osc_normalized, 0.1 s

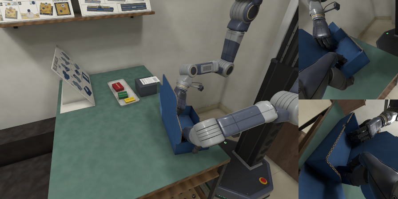R 535 -78 841, 47 -17 -86, 34 94 0, 0, tips 18 43 123, 21 56 126, 7 51 125, -12 46 121, -27 50 109. L 543 129 832, 0 0 -100, 30 96 0, 36, tips 16 -31 123, 21 -82 125, 4 -83 126, -12 -81 122, -27 -80 109. Base. Camera 859 483 1387, -29 -77 -57, -93 37 -2

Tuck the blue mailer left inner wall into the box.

[0.000, 0.000, 0.000, 0.000, 0.000, 0.000, 1.00, 0.000, 0.000, 0.000, 0.000, 0.000, 0.000, 0.000, 0.000, 0.000, 0.000, 0.000, 0.000, 0.000, 0.000, 0.000, 0.001, 0.006, 0.003, 0.000, 0.000, 0.000, 0.36, 0.001, -0.013, -0.006, 0.000, 0.000, 0.000, 0.000, 0.000, 0.000, 0.000, 0.000, 0.000, -0.002, 0.006, 0.000, 0.000, 0.000, 0.000]
